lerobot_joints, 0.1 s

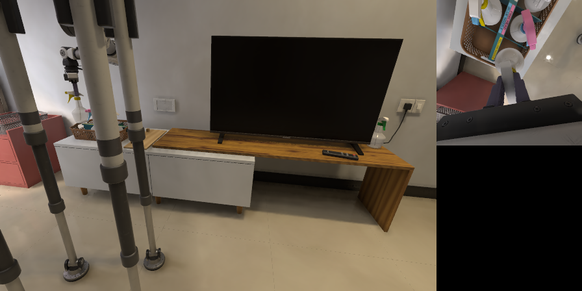R joints 7 72 -81 69 70 -91 -50, 794 292 687, 0 1 -100, -94 -34 -1, 19. Torso joints 535. Base. Camera -641 -313 905, 91 -17 -38, -18 -98 3
{"j1.pos": 7.0, "j2.pos": 72.1, "j3.pos": -80.6, "j4.pos": 69.0, "j5.pos": 70.2, "j6.pos": -91.3, "j7.pos": -49.9, "grip.pos": 17, "t1.pos": 534.6, "forward.pos": 0.0, "left.pos": 0.0, "turn_left.pos": 0.0}

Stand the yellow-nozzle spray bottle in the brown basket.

{"j1.pos": 6.9, "j2.pos": 71.6, "j3.pos": -80.8, "j4.pos": 68.7, "j5.pos": 69.9, "j6.pos": -90.9, "j7.pos": -50.1, "grip.pos": 0, "t1.pos": 534.6, "forward.pos": 0.0, "left.pos": 0.0, "turn_left.pos": 0.0}
